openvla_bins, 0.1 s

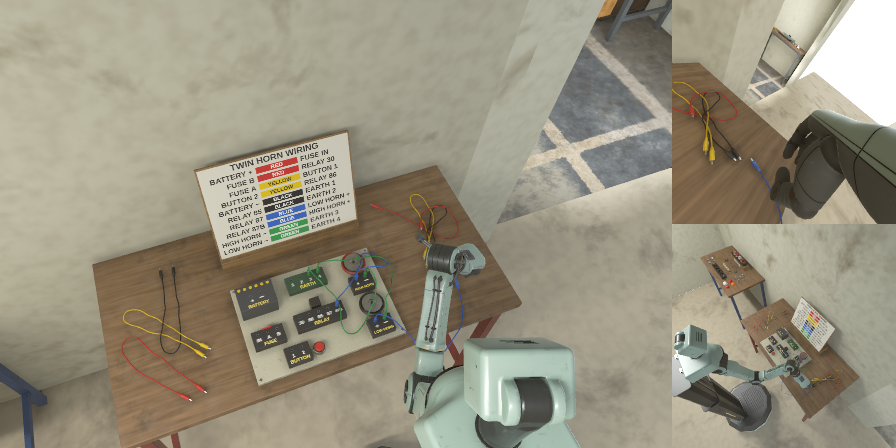R 356 138 1611, -4 51 86, 86 -42 29, 6, tips 22 38 129, 24 75 130, 8 52 89, -13 49 79. Base. Camera 1574, 3 -56 -83

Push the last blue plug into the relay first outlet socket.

133 133 141 139 134 146 14 128 128 128 128 128 128 128 128 128 128 128 128 128 128 128
